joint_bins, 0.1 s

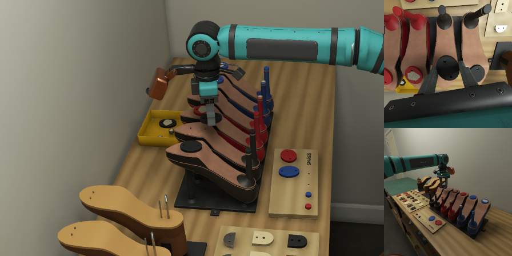R joints -8 7 81 0 92 -12, 721 91 242, -1 0 -100, -33 94 0, 46. Base. Camera 216 1468 1174, 32 -77 -55, -94 -33 -8

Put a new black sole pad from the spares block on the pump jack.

128 131 126 128 127 140 85 128 128 128
